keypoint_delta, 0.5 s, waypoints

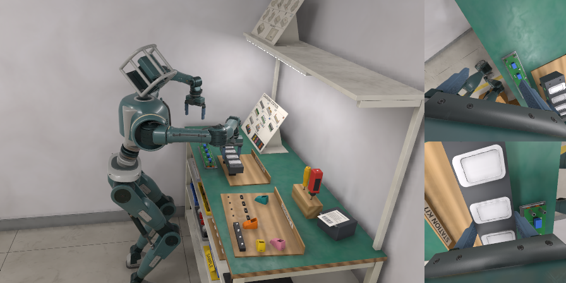R 150 915 1776, 0 100 0, -98 0 -18, 74. L -69 784 2054, 0 100 0, 84 -1 -54, 110. Base. Camera 997, 2 42 91, 100 -5 0

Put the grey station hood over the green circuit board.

R382499613492501499510501501 L500500500 B500500500
